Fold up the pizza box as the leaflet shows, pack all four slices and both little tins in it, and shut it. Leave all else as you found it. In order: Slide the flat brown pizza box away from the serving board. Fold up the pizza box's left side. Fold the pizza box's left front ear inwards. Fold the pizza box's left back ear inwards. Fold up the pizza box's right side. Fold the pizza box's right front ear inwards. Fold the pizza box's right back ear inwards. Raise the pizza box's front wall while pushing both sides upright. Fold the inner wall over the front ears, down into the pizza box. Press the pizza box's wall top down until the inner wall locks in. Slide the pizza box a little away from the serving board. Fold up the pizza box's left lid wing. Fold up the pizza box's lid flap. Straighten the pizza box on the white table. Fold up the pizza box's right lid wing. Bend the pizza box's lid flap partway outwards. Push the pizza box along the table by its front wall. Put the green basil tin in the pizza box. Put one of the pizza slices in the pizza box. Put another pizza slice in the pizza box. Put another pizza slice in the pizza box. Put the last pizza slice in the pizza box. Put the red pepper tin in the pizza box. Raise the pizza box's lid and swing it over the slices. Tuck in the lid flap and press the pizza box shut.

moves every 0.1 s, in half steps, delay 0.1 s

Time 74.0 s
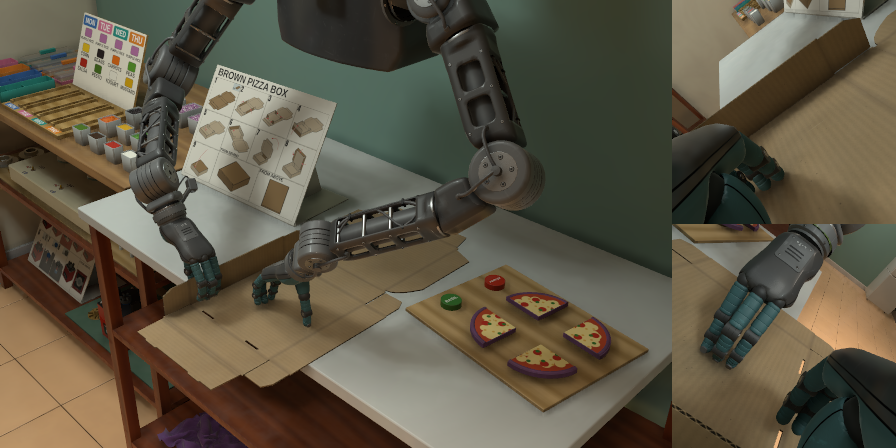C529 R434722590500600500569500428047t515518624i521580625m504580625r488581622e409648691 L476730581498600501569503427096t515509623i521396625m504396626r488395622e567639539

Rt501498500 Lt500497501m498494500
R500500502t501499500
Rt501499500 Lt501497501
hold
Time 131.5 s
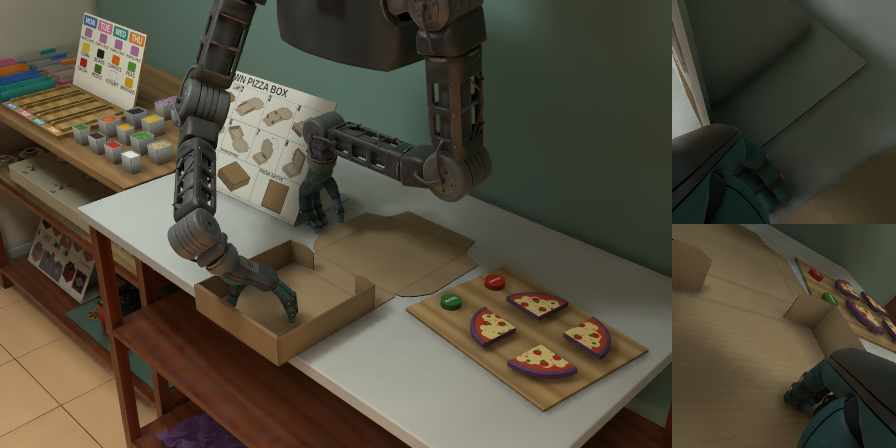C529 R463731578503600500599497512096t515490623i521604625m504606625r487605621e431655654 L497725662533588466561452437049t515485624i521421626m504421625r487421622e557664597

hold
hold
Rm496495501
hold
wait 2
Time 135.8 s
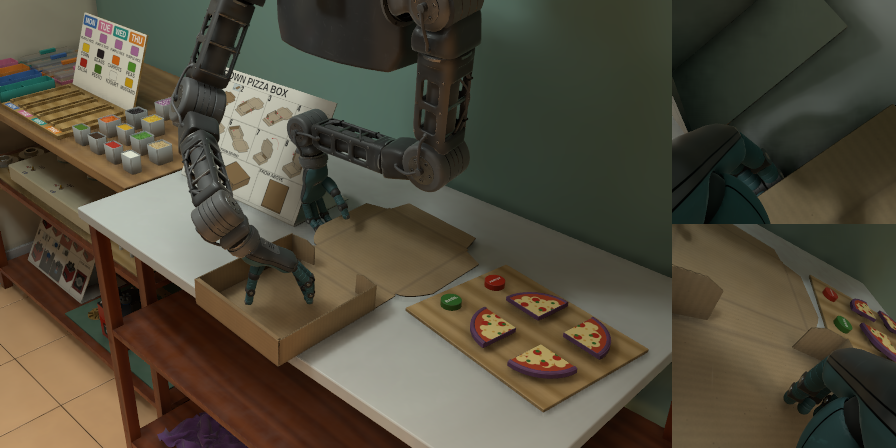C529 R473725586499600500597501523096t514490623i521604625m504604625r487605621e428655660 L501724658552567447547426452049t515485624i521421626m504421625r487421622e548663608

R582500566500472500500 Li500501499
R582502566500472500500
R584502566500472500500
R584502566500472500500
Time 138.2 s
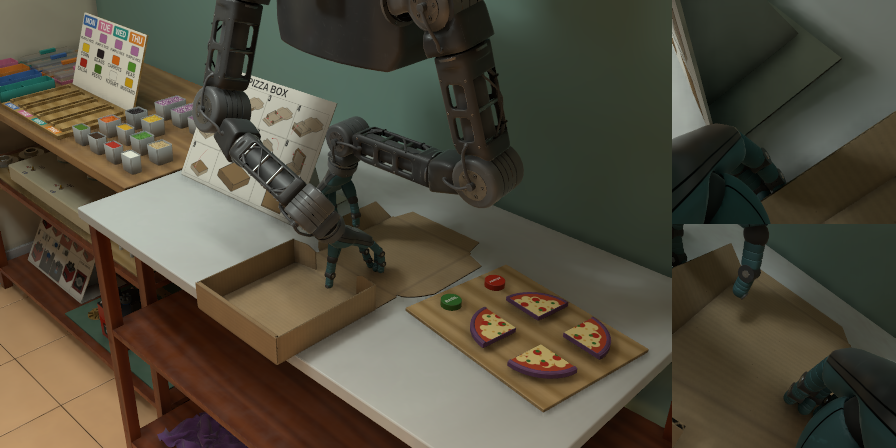C529 R508731613503600500580497560096t515491624i521604625m503604625r487605621e440660665 L506723655524594476565466432049t515485624i521422625m504421625r488421622e571660584

Rt500499499 L526490470516500516500
Rt500498499 L530494466508500508500r499504499
L530502466500498502500
Rt501497499m500504501 L528510468494498496500m500503499
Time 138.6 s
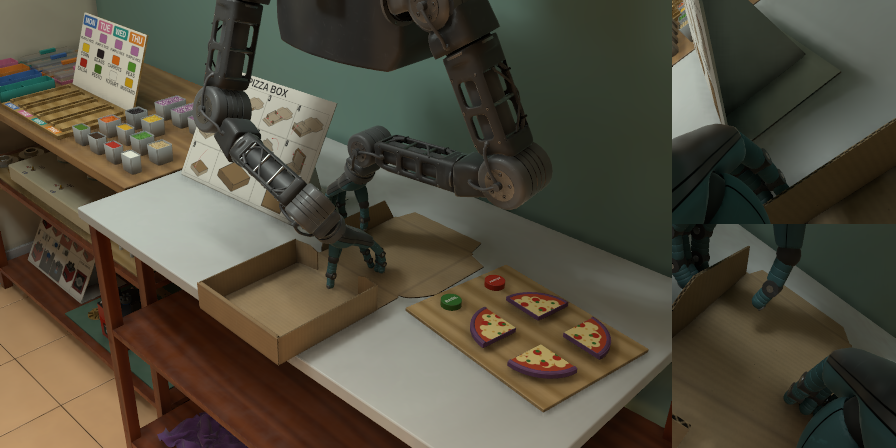C529 R508731613503600500580498560096t514491624i521604625m502605626r487605621e440660665 L510721650513598488568482429049t515485624i521421625m504421626r488421621e579654572

Rt502498499m501504501 L526520472486500488500r500503500
Rt502499499 L524530476482500482500
Rt502501500m502503501 L518538482484500484500r500499501
Rt502503501 L516540486488500488500r500497501
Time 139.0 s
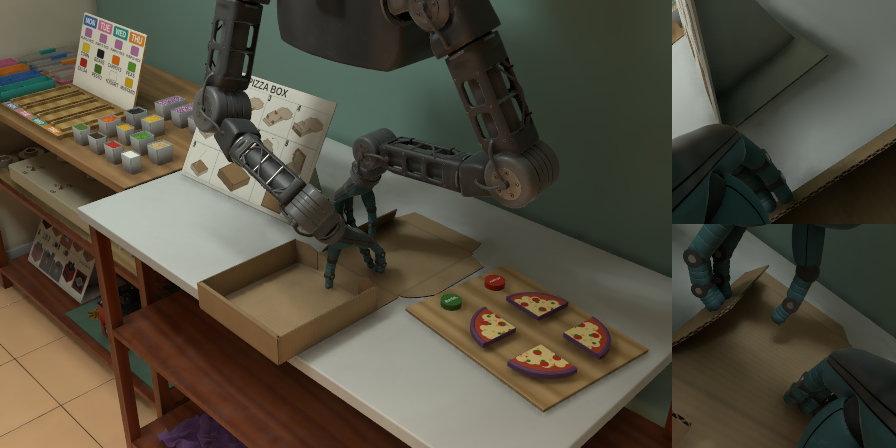C529 R508731613503600500580497559096t515490623i521604625m502606625r487605621e440660665 L514723646518597482567474430047t515485624i521424625m504422624r487425621e580653571

Rt502504501m502502501 L512530490i500499500m500500501r500497500
Rm502501501 L508518494494500496500i500498500m500499500
Li500497501m500498501r500499500
Rm502500501 Li500496501m500497501
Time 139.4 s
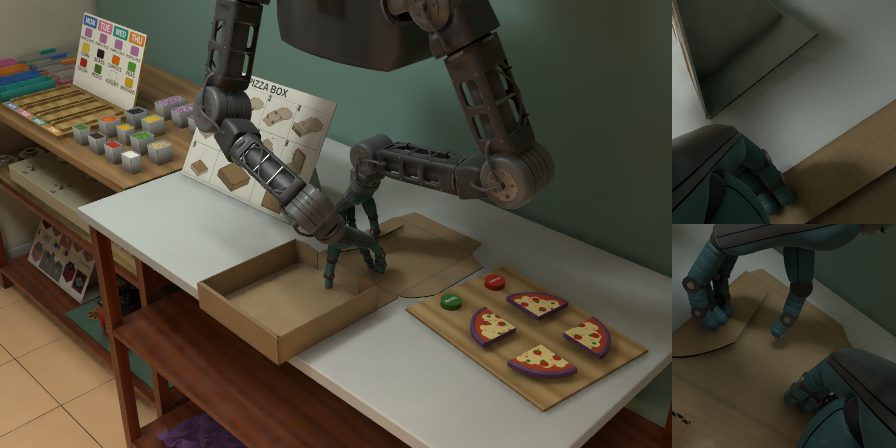C529 R508731613503600500581498559096t515490623i521604625m503607625r487605621e440660665 L515727644522595478566469431046t515485624i521425625m504424625r487422621e579654573

L508512494
Rm502499502 L508514494i500495501m500496501
Li500495501
Rm502498502 L506512496498500498500i500494501m500496501
L500492504506500506500m500496501
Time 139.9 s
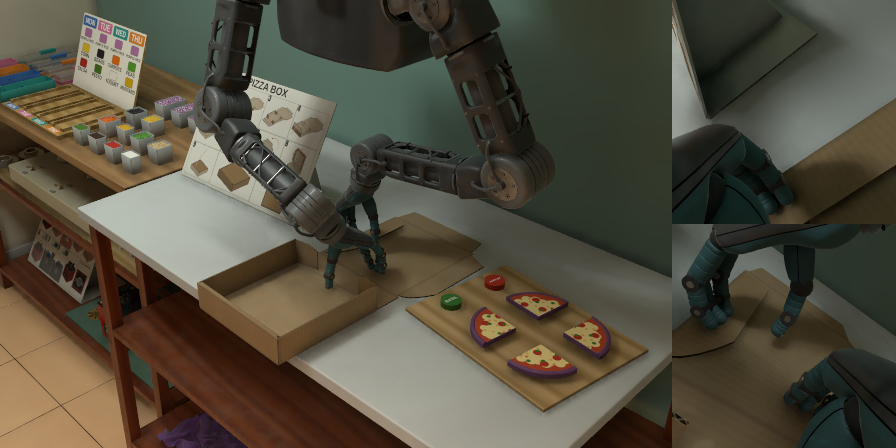C529 R508731613502600500581498559096t516490623i521604625m504607625r487605621e440660665 L516727644522595478566469431047t515485624i521424625m504423625r487421622e579654573

Rm502497502 L490470514512500514500i500493501m500495501
Rt500504501 L476468530514500514500
R492518508 L468476538512500510500i500501499
R480492500498504508500t499504501m501497503 L472472532512500510500i500503499m500502499
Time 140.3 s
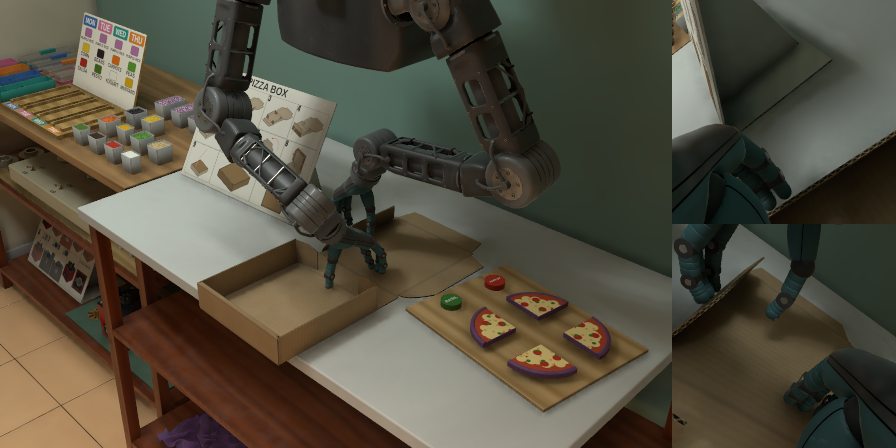C529 R508731613502600500581498559096t516490623i521604625m504606625r487605621e440660665 L512722648513598486568481429052t515485624i521418626m504418626r487421622e581653571

R466468488498510508500m501496503 L488466520512502512500
R444466460498520506500t499499501m500497501 L512470510510510510500
R426482438500526502500t499497500m499500498 L534480504506522506500i500501500m500501500
R414496430500528500500t500497500m499501498 L550492506502530502500
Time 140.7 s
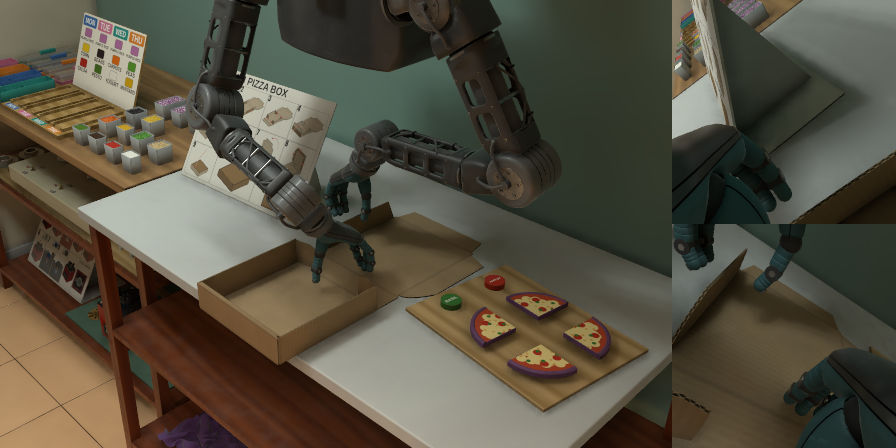C529 R499726608499600499586501550096t515492624i521604625m505603627r487605621e436660666 L511715653506600493565491425050t515485624i521421625m504420625r487421622e581652571

R414498432500528500500 L558498510498536500500
R416498434500528500500t500499500 L560500512496538498500
R416498432500528500500 L560500512494536498500
R414498430500528500500 L558502512494536498500e488500486
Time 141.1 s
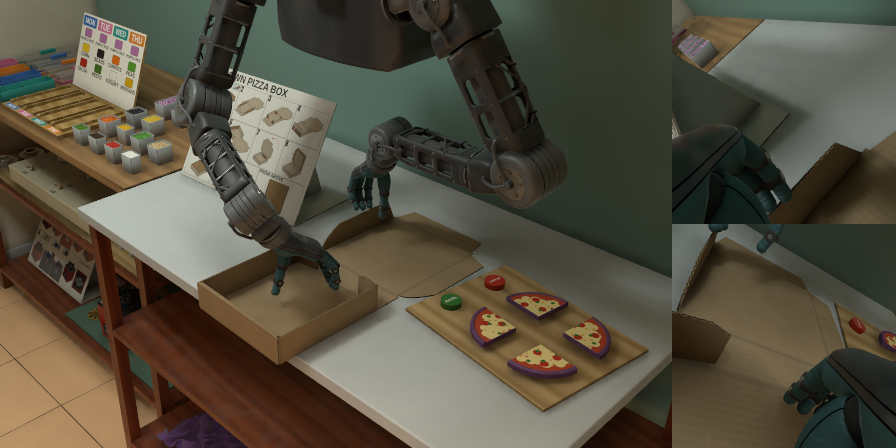C529 R481725593500600500595500531096t515490624i521604625m504604625r487605621e430657663 L523714655504599490543490410050t515485624i521421625m504421625r487421622e582650565

R418500434500528500500 L558500512494538498500e488502488
R430516446500524500500 L558502510494538498500
R450532460500518500500 L560502512496536498500
R474538478500510500500 L558504510494536498500
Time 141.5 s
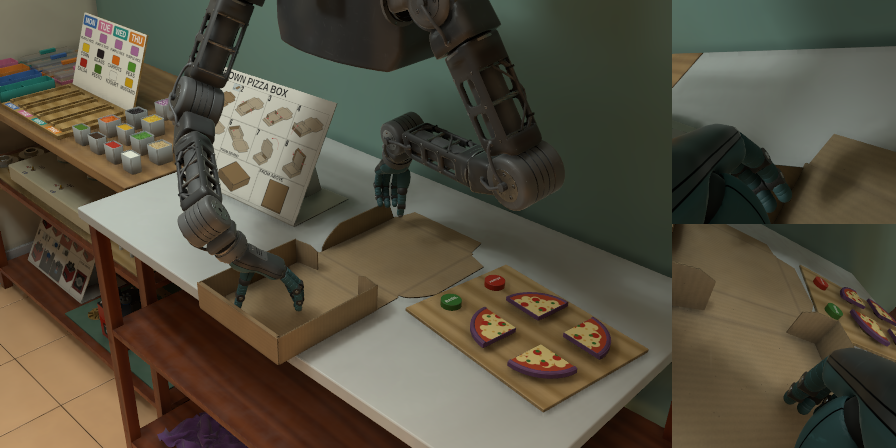C529 R465727580500600501599500513096t515490624i521604625m504604625r487605621e427654657 L535715657501599485517485403050t515485624i521421625m504421625r487421622e580650563

R492532492 L554504508492536498500
R498520500 L550506510490536500500
R500516504 L548510508490536502500
L548514506490534504500
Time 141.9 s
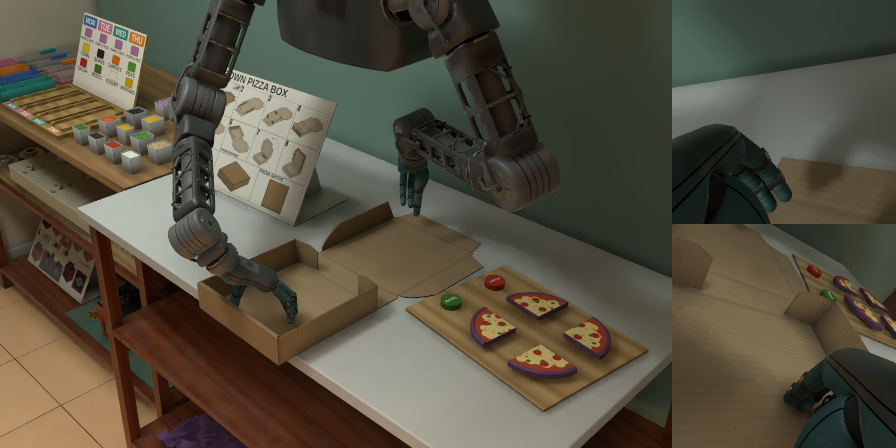C529 R463731578502600500599498510096t516490624i521604625m505605624r487605621e429653654 L546716659496598479491479403050t515485624i521421625m504421625r487421622e579651564

Rt499499500m498500502 L544514504488534506500
L544516504486534504500
L542516504486534506500
Rm497500502 L544516502486534506500
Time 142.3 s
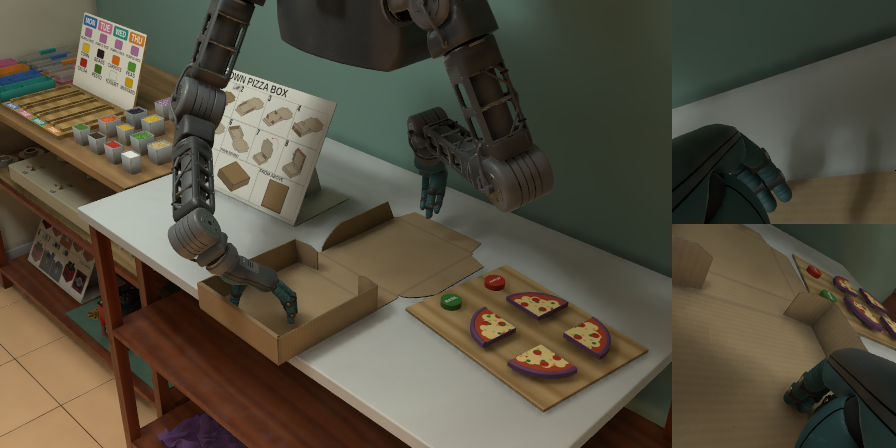C529 R463731578502600500599498510096t516490624i521604625m505605625r487605621e429653654 L555719660486595472468469410050t515485624i521421625m504421625r487421622e577653567

L546514502488534506500
Rt498499500 L544516504488534504500
L544516502486534504500
Rm497499501 L544516502486534506500e502506526
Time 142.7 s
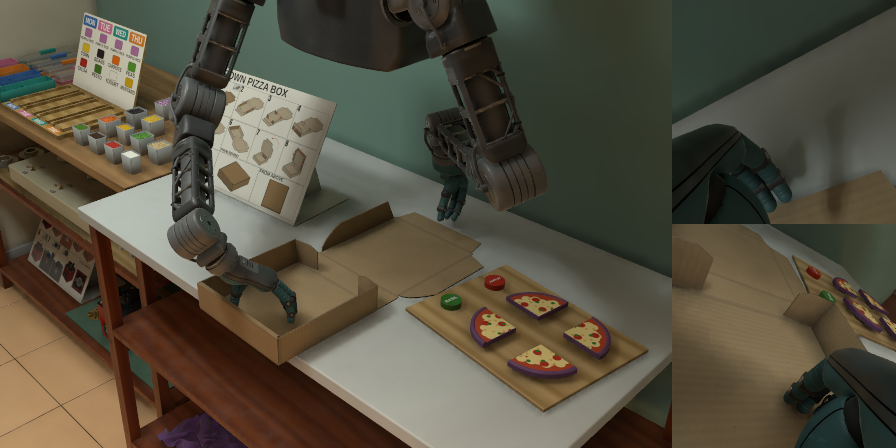C529 R463731578502600500599498510096t516490624i521604625m505604625r487605621e429654654 L564722660475591468448459425050t515485624i521421625m504421625r487421622e576655572

L540514502488532506500e516500526
Rt498498499m497499501 L526508502492520504500e516498518
L510502500498508500500
hold
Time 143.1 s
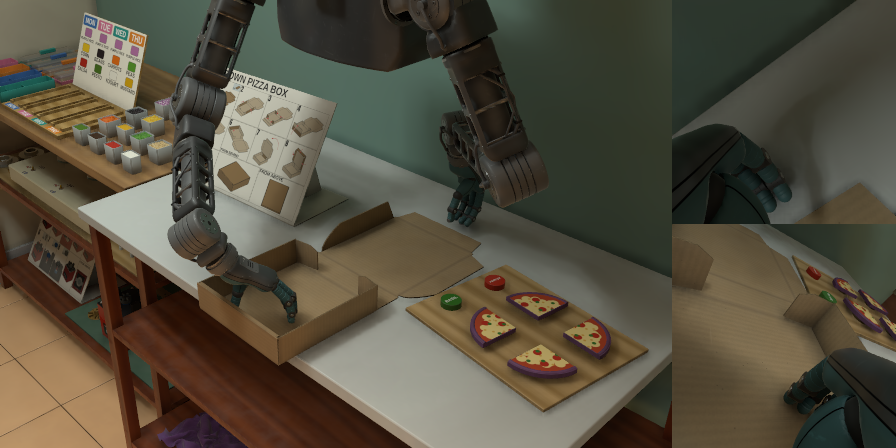C529 R463731578503600500599497510096t515490624i521604625m504604625r487605621e429653654 L570725660465588467437452439050t515485624i521421625m504421625r487421622e578656577

Rt497499499
R500514502t498498500m497500502 L504500500
R498512500508502498500 L512504494500502500500e518492498
R496510498516502490500t498498499 L520508488500504500500e532484496
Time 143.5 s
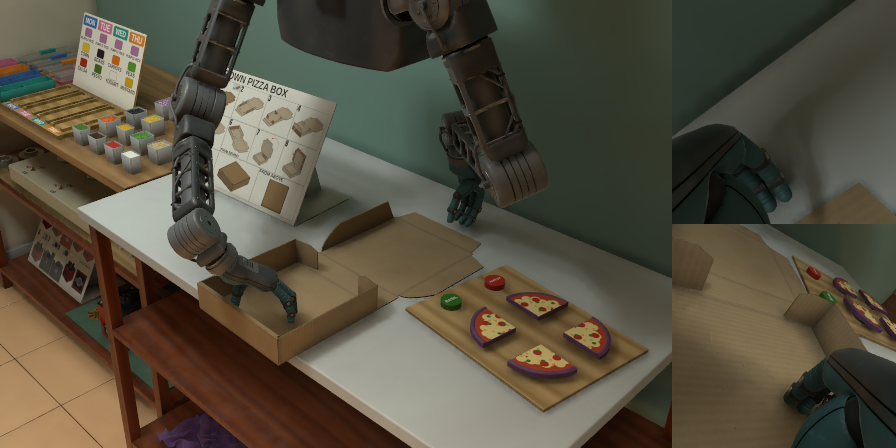C529 R463731578503600501599497510096t515490624i521604625m504604625r487605621e429653654 L570725660466588468437453439050t515485624i521421625m504421625r487421622e578656576

R498510498520502484500 L516506488e524488496
R494508500520502482500m499500500 L502502494
R494510504514502488500 L484502488500500500500
Rt497502500m500500499 L474504476500500498500
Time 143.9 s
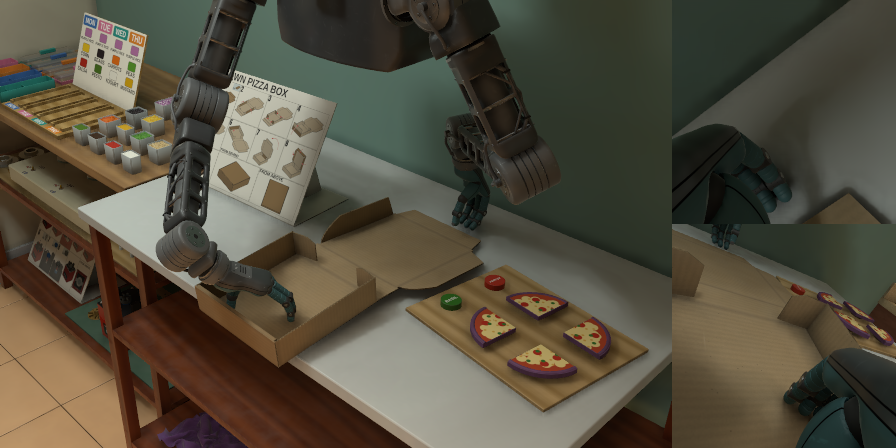C529 R463730577513598513599486507096t515488623i521604625m502605626r487605621e431651647 L572726658465588468435453440050t515485624i521421625m504421625r487421622e583653576

Rm500499499 L466504468502500498500
R500512508500500498500t498502501m501499499 L466504472
R502514508492500506500t498503501m501498500 L480502482
R502516512484498516500m501498500
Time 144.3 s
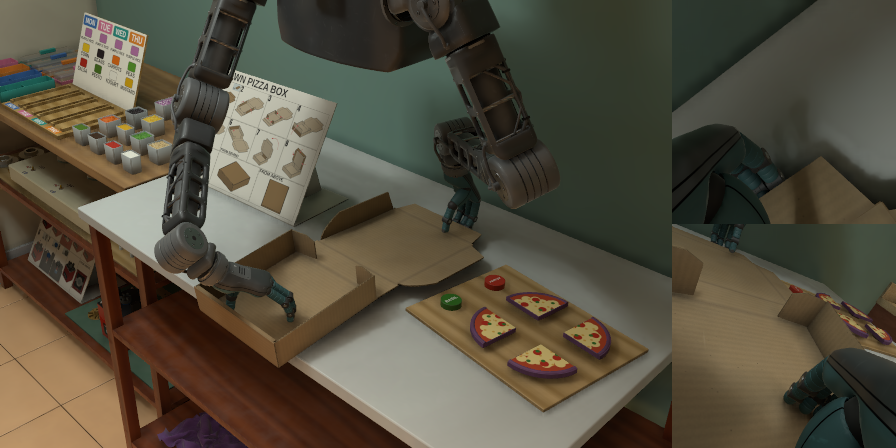C529 R463730577512598513599487507096t515488623i521604625m503606625r487605621e432651646 L566727652466589469435454440050t515485624i521421625m504421625r487421622e581653570

R504516514478498520500
R504516512480500520500t498503500m501497501 L500502500502500498500
R502512508488500512500t498503500m502497501 L496506498510500488500
R502514508t500501500m501496502 L494508494520500476500
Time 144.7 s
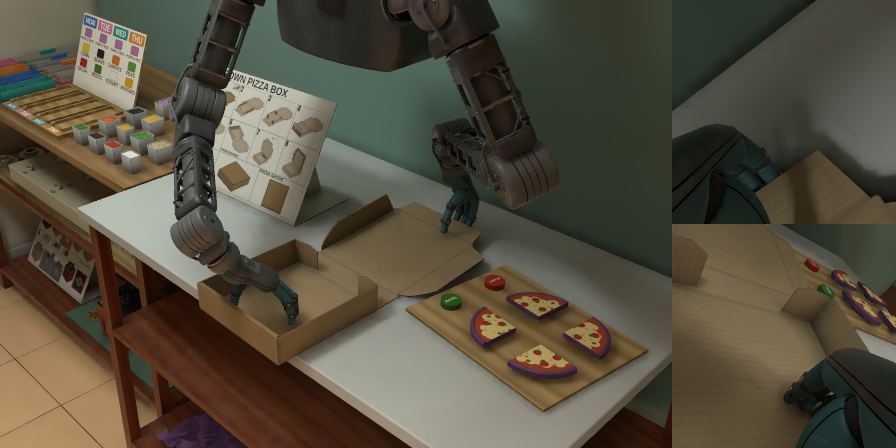C529 R463731578499600498600501507096t513491623i521604625m503606624r487605621e429654655 L566727652467590470434456439050t515485624i521421625m504421625r487421622e580653570

Rt501499500m501496502 L492510492524500472500
Rt502498500m501496502 L492510494526500472500i500502500
L492510494526500472500
Rm501496502 L490508492526500470500i500504500
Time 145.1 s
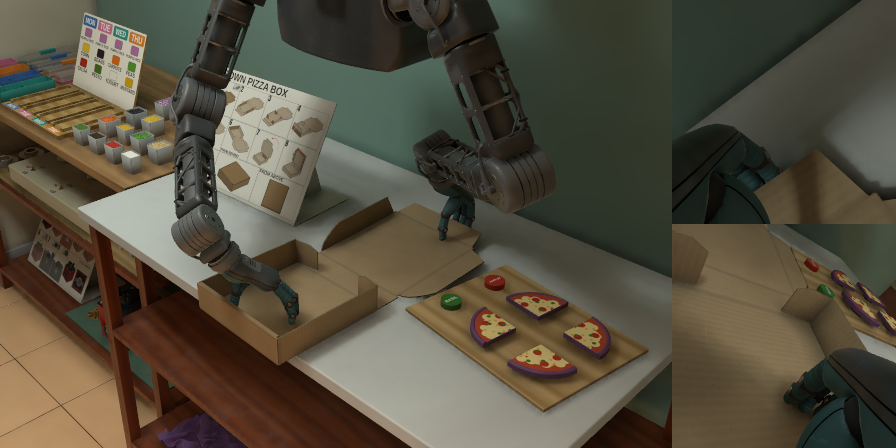C529 R464731578500600497600500507096t515490623i521604625m504605624r487605621e429654656 L565729652486598487428481433051t515485624i521419625m504421625r487421622e577652563

Rm501496503 L488504490526500470500i500505500
L486502488528500470500r501500500
L484498486528500470500i500506500
L482494484526500472500t500502501
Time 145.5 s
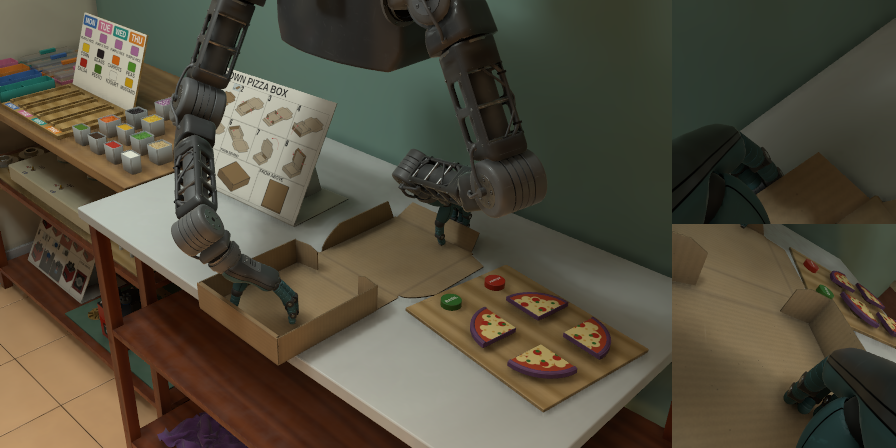C529 R464731578501600497600500507096t515490623i521604625m504604625r487605621e429654656 L564729651507600506427509433048t515483624i521419625m504421625r487421622e572651558

L476490480522500476500i500506500
L472488476514500484500t500504501
L470486476498500502500
R498516508 L474484478484500518500t500500499i499506500
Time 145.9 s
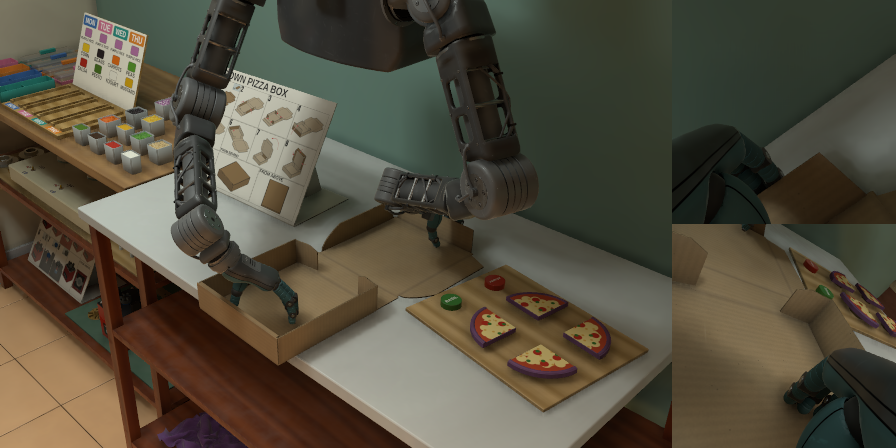C529 R464731577501600497600500507096t515490623i521604625m504604625r487605621e429654656 L560727647520596518429527435051t515486625i521420625m504421625r488420622e567650553

L478486480476500526500r499501500
L484488486474500528500
L506474506478500524500i500506500m500502500
L526458524486502518500m500503500
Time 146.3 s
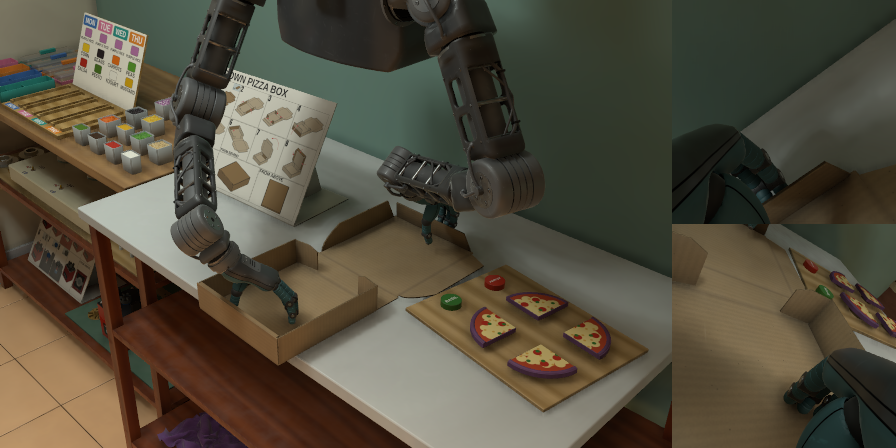C529 R464731577501600497600499508096t515490623i521604625m504604625r487605621e429654656 L557723643503600502426504432051t515485624i521420626m504419625r487420622e569649552

L530458516490512512500m500502500
Rm500497502 L522470498494524510500i500504499
L516486484496532508500
L516494480498536506500i500502499m500499500
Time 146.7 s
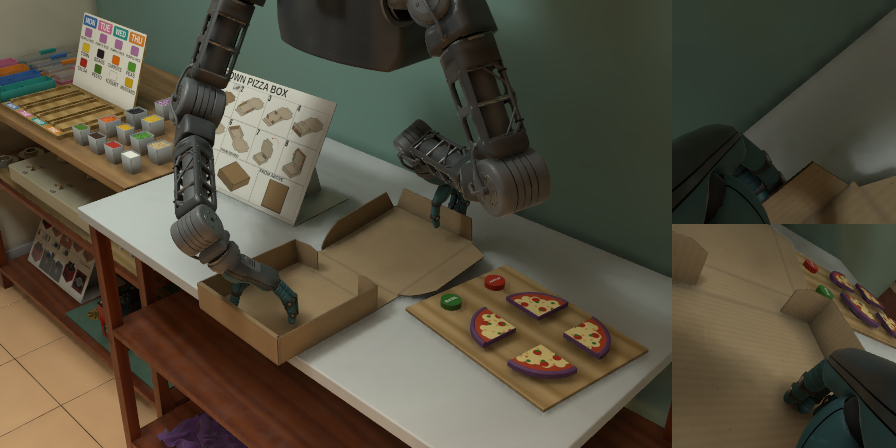C529 R463731577501600497600499508096t515490623i521604625m504605625r487605621e429654656 L561716645493600496419492441048t515485624i521424626m504422625r487421622e572649554

L516498478498538506500
L516500476498540504500i500501500
Rm500496501 L516500476496538504500
L514500476496538506500i501502500e494502500
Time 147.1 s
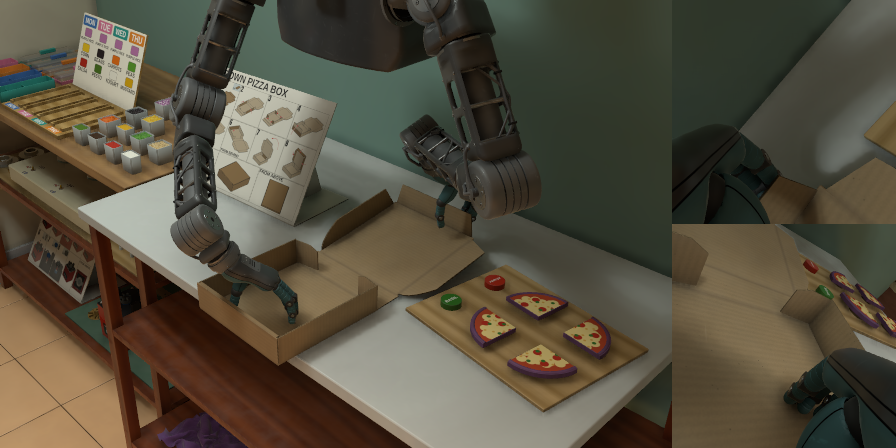C529 R463731577501600497600499508096t515490623i521604625m504605626r487605621e429654656 L565715640488599498407488466049t515485624i520422625m504421625r487421622e569649553

L514500474498538506500e510496502
L512502472500538506500e520492500
Rm502497502 L508504470500538508500e524490496
L504504468500536510500e526486494
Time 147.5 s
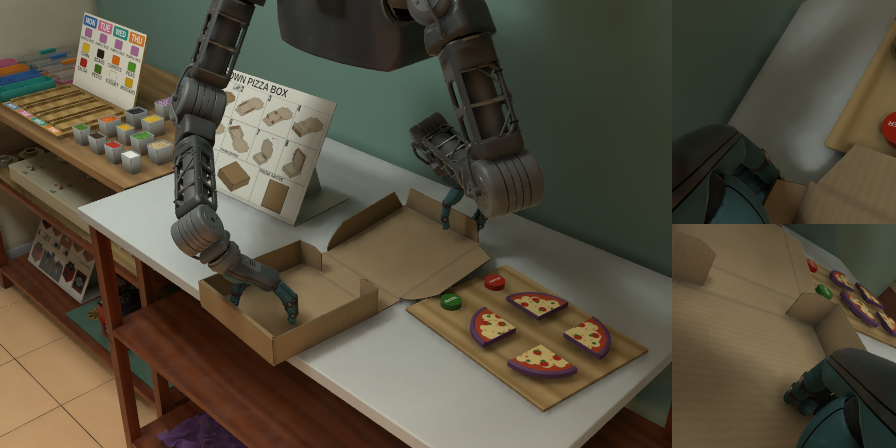C529 R464731577501600497600500507096t516490623i521604625m502603625r487605621e429654656 L567715635483599501402484493050t515485624i520421625m504421625r487421622e570649553

Rm503498502 L498504466502536514500e532478488
L492506464504536516500i502504500e540470484
Rm504499501 L488508460506534518500e544462480
Rm503500501 L484510458506534520500i502507499e546456478
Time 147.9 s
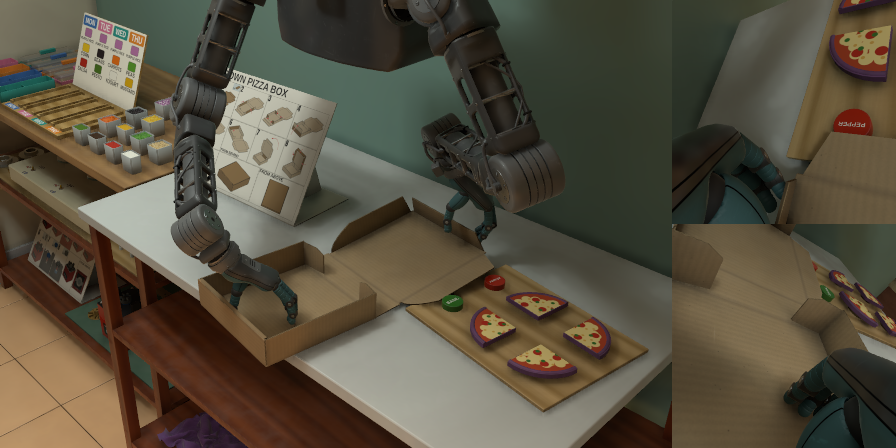C529 R464731577501600497600500507096t515490623i521604625m503601625r487605621e429654656 L568716629476597509405474518052t515485624i520417626m504421625r487421622e577644550

Rm503502501 L478512454506534520500i503510499e540454474
Rm503504501 L476510456508534522500i503513499e536450472
Rm502506501 L474510454508534522500i503513499e532448472
Rm502506501 L480510456508534520500i502509500
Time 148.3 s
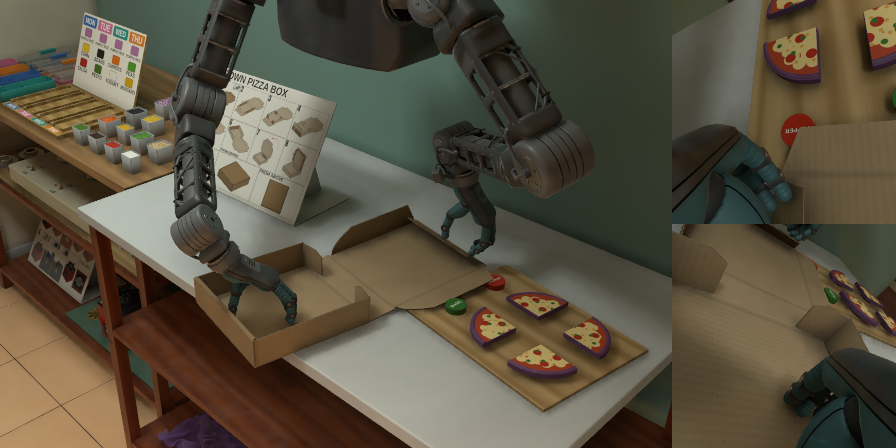C529 R463731577500600497600500507096t515490623i521604625m505601625r487605621e429654656 L564717621467592521416461537048t515485624i522424625m504421625r487421622e585635545

L484510460508534520500i501503500
Rm501506501 L488510462508534520500i499497501
Rm501506501 L488512462508532518500i498493501
R502516512502498506500m501507501 L490514466508530516500
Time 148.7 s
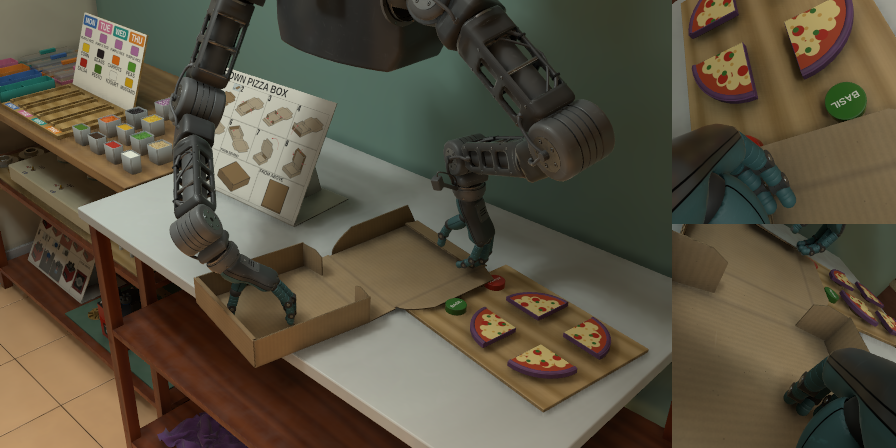C529 R463731577500600497600500507096t515490623i521604625m505602625r487605621e429654656 L560719612461585535434448554046t515485624i522427625m504422625r487421622e589624539

L494526478506520512500i499496500r501500500
Rm500507501 L498536490504510506500
L500528500i500499500
hold
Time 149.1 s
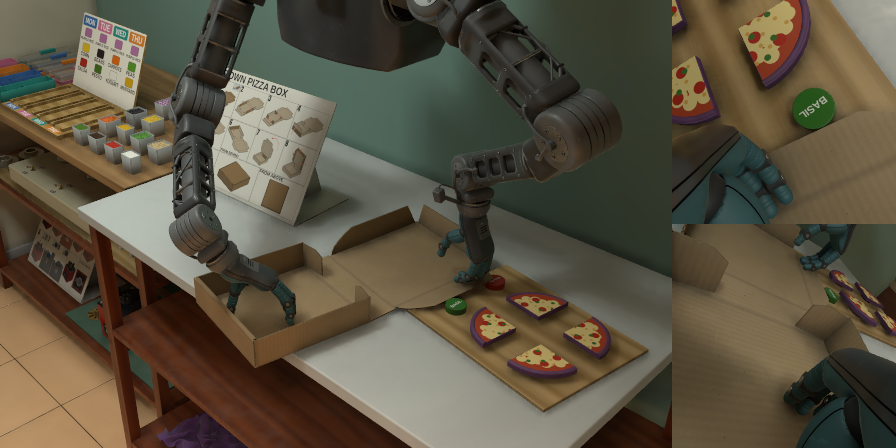C529 R463731577500600497600500507096t515490623i521604625m505602626r487605621e428654657 L559723608461581543445442560044t515485624i521424625m504429623r488422622e590619536

Rm500508500 L496516504i500495500m500489502
Rm500508500 Lm500487503r500498500
Rm500509500 Li500493500m500485503r499497500
R506512512m499509500 L496510504i500493501m500484504
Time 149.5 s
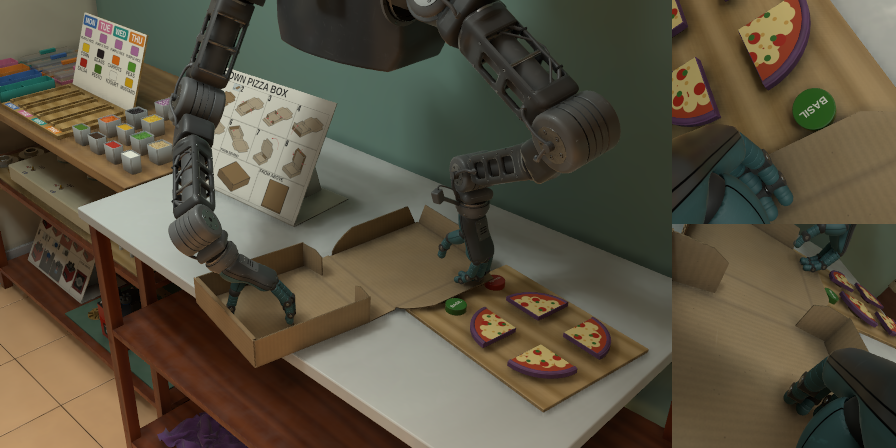C529 R463731577501600497600500507096t515490623i521604625m505603626r487605621e428654656 L559723608462582543444443560043t515485624i521425625m504430623r488422622e590619536

R508486514 L496488504i500492501m500482503
R512458514m500508499 L496462502m501482503r500498500
R504434508500504504500m500500499 L488452492496502500500i500495500m501487501r501500500
R494432506498512500500m500494499 L476454482490504494500i500502500m500502500
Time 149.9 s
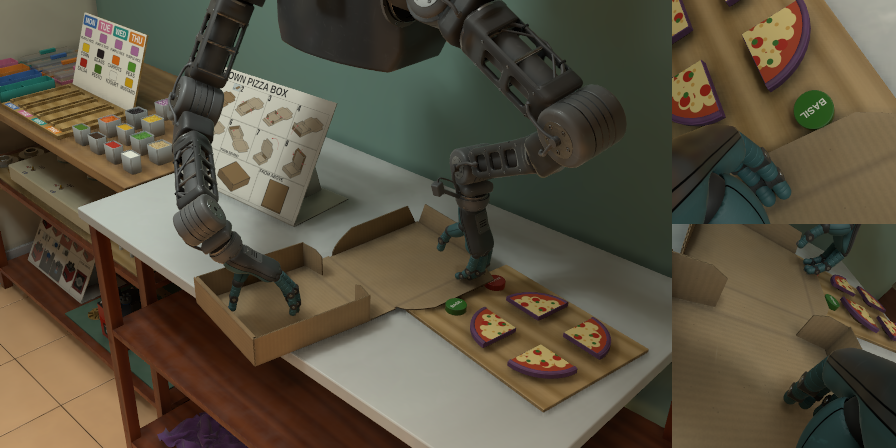C529 R464725579499600498600502507096t515490623i521604625m504612626r487605621e427655658 L558718608462582543445442560056t515485624i521417626m504412627r487419622e591617536

R482442514498524496500 L460470476482508486500i500504500m500509499r500501500
R474450516498532492500m500495500 L450484470476512482500m499509499
R470460516498534490500 L440490464472512480500m500506499
R472468516496534490500 L440492464472512478500
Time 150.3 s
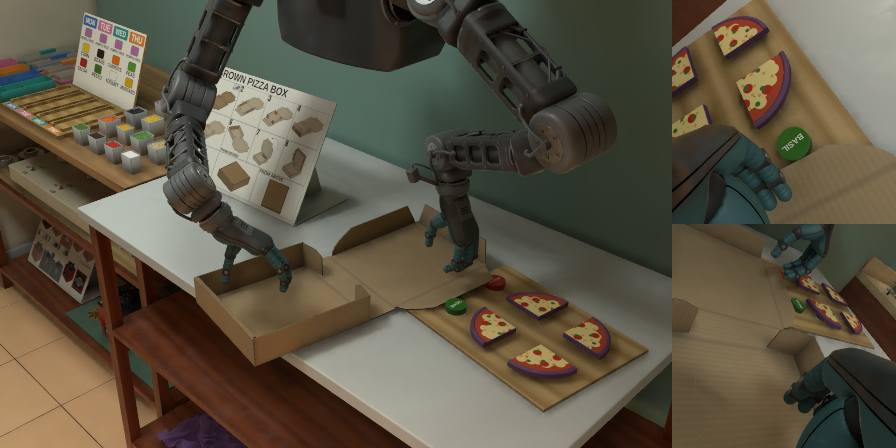C529 R460712581501600496599498489096t515490623i521604625m504605625r487605621e422655668 L550712601473591532444458571051t515486624i521421626m504419626r487420622e588619534

R476482516496536492500 L438492462474512480500e424554496
R476492518498536492500 L434494458478510482500e412540486
R476498518498534490500 L426498448484506488500e406516474
R478500518496534490500 L416500444490504494500e406492464
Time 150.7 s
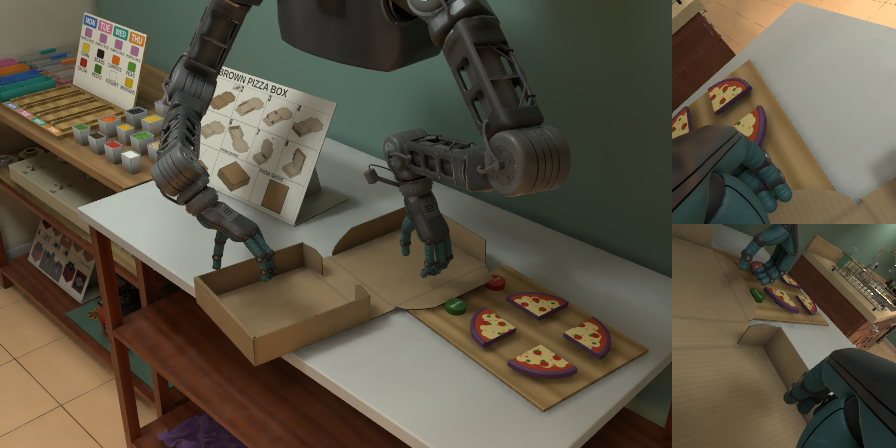C529 R455709585506600493593491463096t515490623i521604625m504604625r487605621e420655681 L537711592489598517445479581050t515486624i521421626m504421625r487420622e572630533

R478502518496536492500 L412500440e406472460
R478502518496536492500 L410502440e406458458
R478500518496534492500 L410504438e406450462
R478500518496534490500 L414508444e408448472
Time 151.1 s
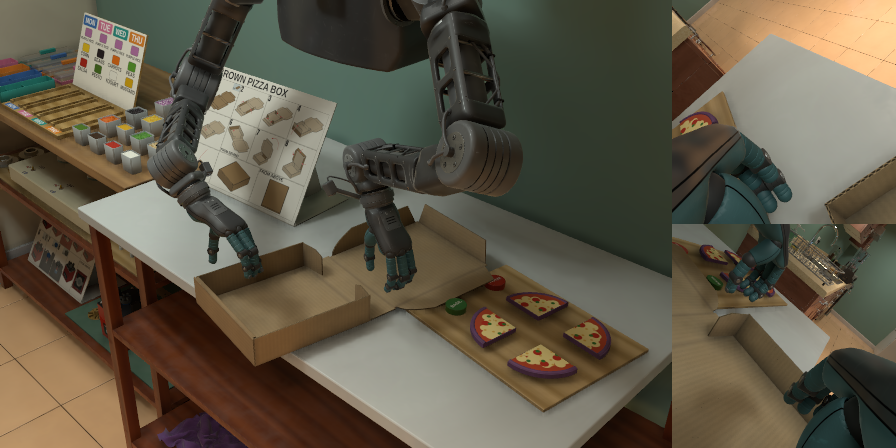C529 R450709589510599488579484441096t515490623i521604625m504604625r487605621e422655693 L518711579490598515446482582050t515486624i521421626m504421625r487420622e552625525

R478502518496536490500 L436528460e426468488
R480504518496534492500e512492550 L460548480e446498504
R484512516496530494500 L478552500e464518514
R486524512498524494500 L482540510
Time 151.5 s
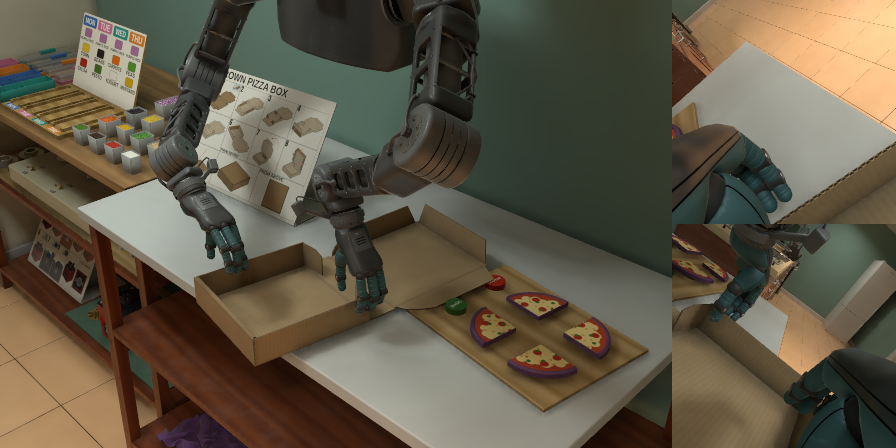C529 R446709592513598482561478424096t515490623i521604625m504604625r487605621e425654704 L506718572491598515446482582050t515486624i521421626m504421625r487420622e536619522

R494544504498514496500 L490522510
R500558496
R510546486500502500500
R514522478
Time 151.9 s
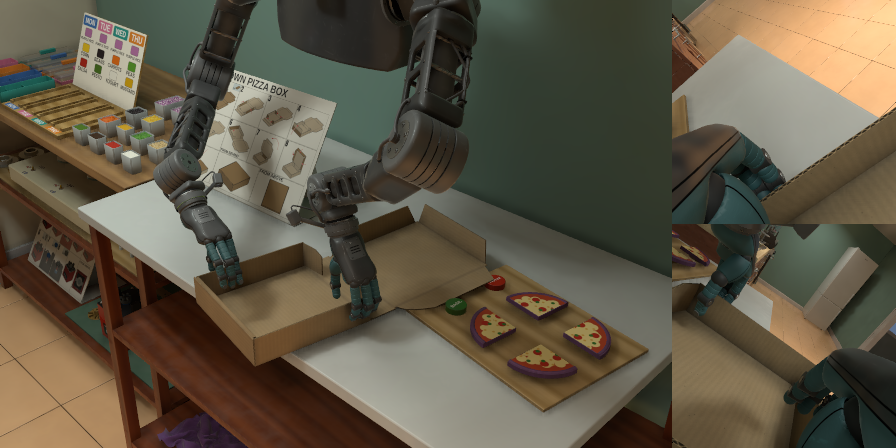C529 R445719592513597480553476419096t515490623i521604625m504604625r487605621e429655707 L504722573491598515446482582050t515486624i521421626m504421625r487420622e532622524

R512508484500498500500 L502500504500498500500
R506502492500494500500 L502500508500496500500
R502500496500492500500 L504500514500492500500
R502500494500492500500 L506500516500490500500
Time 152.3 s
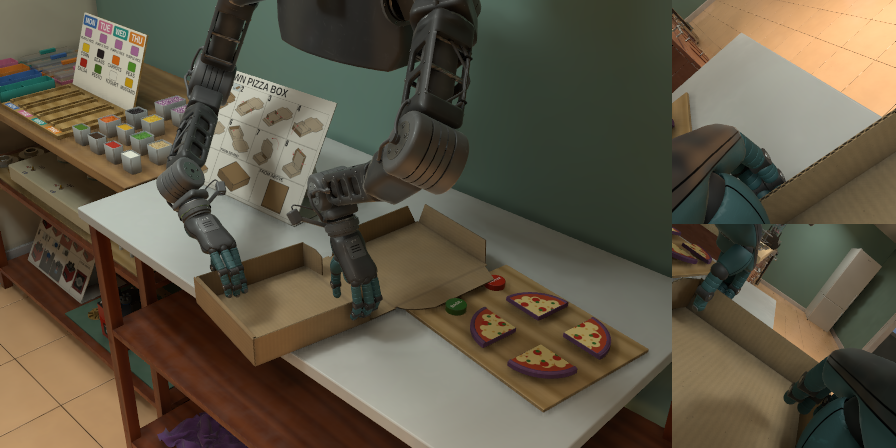C529 R447720590514597480555476420096t515489623i521604625m504604625r487605621e430656703 L505722574490598514444483581050t515486624i521421626m504421625r487420622e532623524

R504500494500490500500 L508500516500490500500
R504500496500490500500 L508500516500490500500
R502500496500490500500 L506500516500490500500
R502500496500490500500 L506500516500490500500
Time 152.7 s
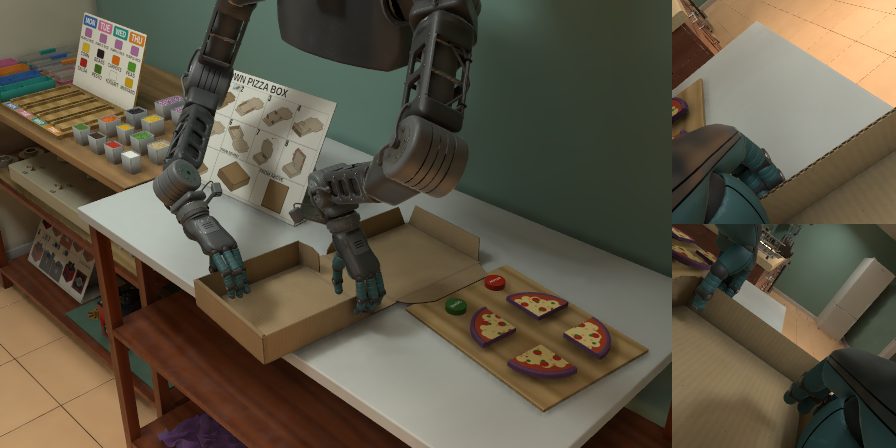C529 R448720589515597481560476424096t515489623i521604625m504604625r487605621e428656700 L506722578489598514438483577050t515486624i521421626m504421625r487420622e533625526

R502500494500490500500t500501500 L506500516500490500500
R504500494500490500500 L506500516500492500500
R504500498500492500500 L506500514500494500500
R502500498500494500500t500501500 L504500510500494500500
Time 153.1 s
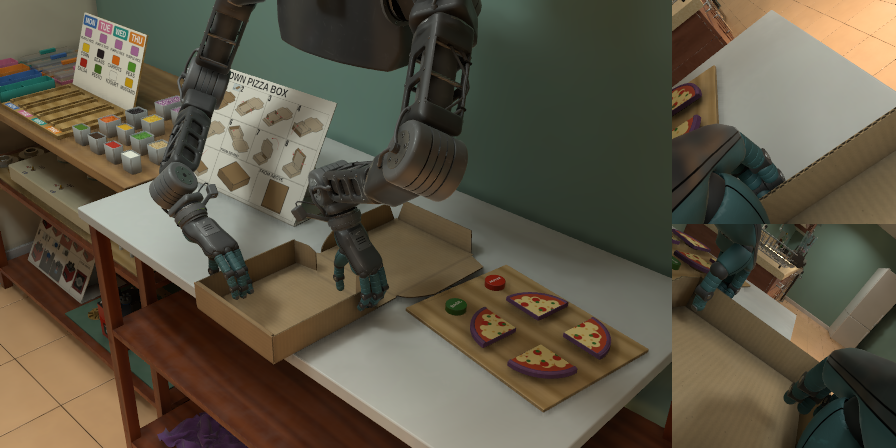C529 R448720588516597482566476429096t515490623i521604625m504604625r487605621e427657697 L507722581488598513433483573050t515486624i521421626m504421625r487420622e533627527

hold
Rt500500501
hold
hold
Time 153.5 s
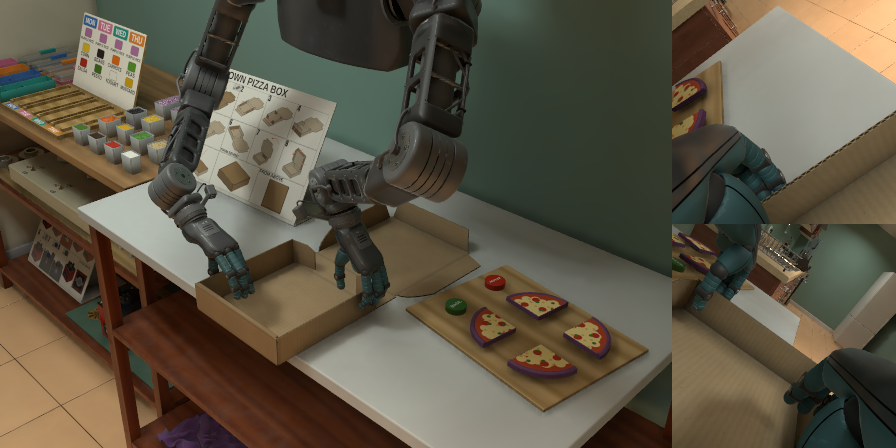C529 R448720587517597482567476430096t515489623i521604625m504604625r487605621e426657696 L508722582488598513432483571050t515486624i521421626m504421625r487420622e533628527

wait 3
L498500500
hold
L498500500
hold
hold
R496480512 L512478496
R492460524t500502500 L528456494500502500500
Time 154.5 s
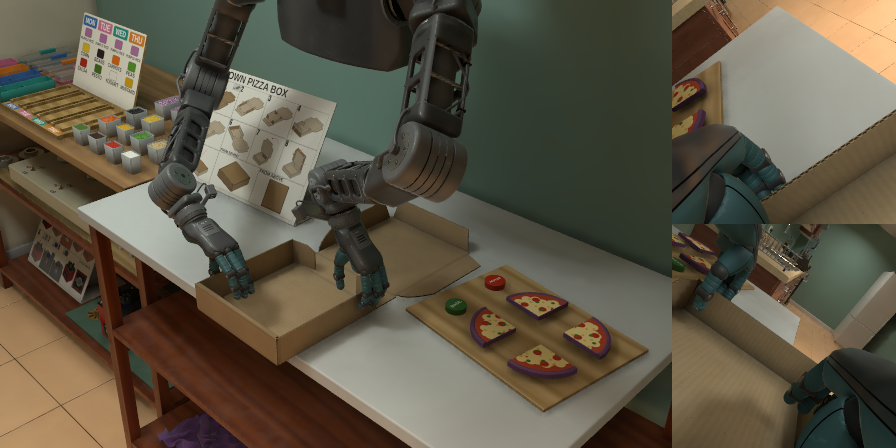C529 R448720588517597483567476430096t515489623i521604625m504604625r487605621e426657697 L508722582488598513432483571050t515486624i521421626m504421625r487420622e533628527

R496446518500496502500t500501500 L540446508
R504446502502488504500 L550450528
R512464486502478506500t500499500 L564470546
R520490480504468508500 L576492556502500500500
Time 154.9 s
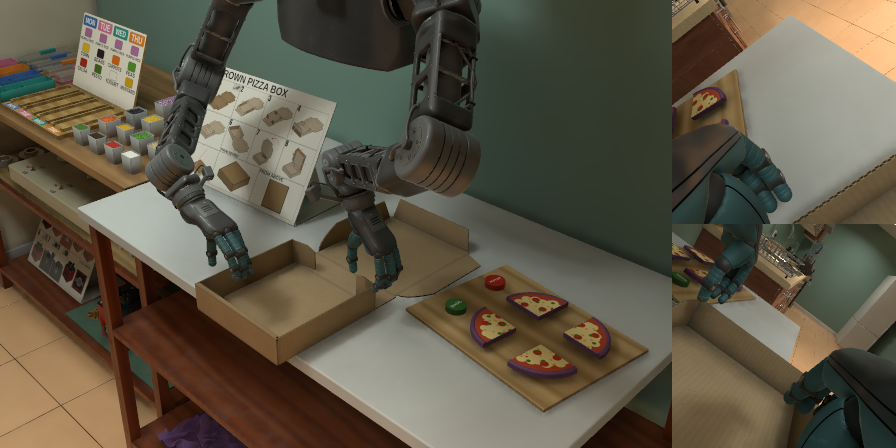C529 R448710591516597484570477432096t515491624i521604625m504604625r487605621e423654700 L515712584488598513433482572050t515486624i521421626m504421625r487420622e537624525

R524502480504464508500 L584506558506500504500
R524502480504464510500 L584510550510500510500
R524502480504466510500 L584516540518500516500e582506502
R524502480504466508500 L586522532524500520500e628488500
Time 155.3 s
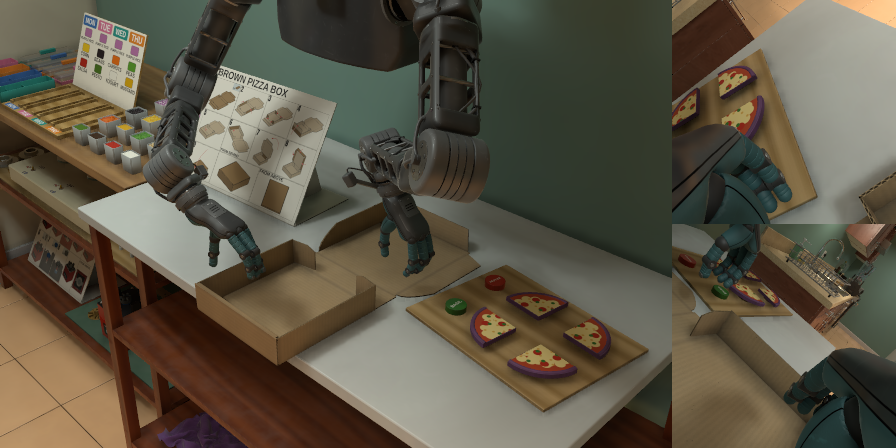C529 R452709587513599490586484451096t515490624i521604625m504604625r487605621e420654688 L532712596484597517433477571050t515486624i521421626m504421625r487420622e543630528

R526502480504466508500 L588522528526498524500e654468506
R524504480504464510500 L584522528526498526500e654452514
R522512480504464510500 L580526526526500524500e636444520
R522524482504466508500 L572528522522502522500e606450524
